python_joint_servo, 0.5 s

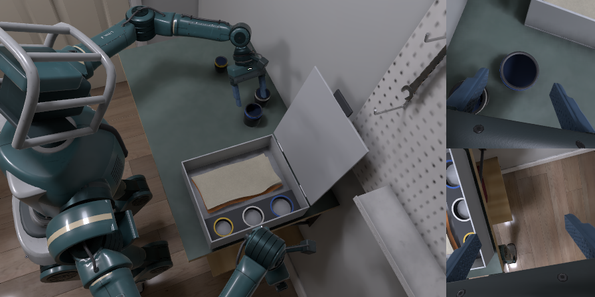R joints 109 82 -88 115 -86 95 -147, 406 -386 207, 26 1 -97, 0 -100 -1, 110. L joints 83 34 -81 65 112 -72 -58, 593 130 98, 5 -56 -83, -100 -9 0, 81. Torso joints 316. Base. Camera 164 -510 1119, 24 42 -87, 93 -36 7
right.servo_j([1.902, 1.436, -1.530, 2.008, -1.510, 1.662, -2.559])
right.gripper.move(0.110)
left.servo_j([1.452, 0.590, -1.422, 1.142, 1.948, -1.265, -1.012])
left.gripper.move(0.081)
torso.move(0.316)
base.move(0.000, 0.000, 0.000)

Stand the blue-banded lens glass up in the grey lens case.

left.servo_j([1.387, 0.529, -1.424, 1.113, 1.914, -1.195, -1.024])
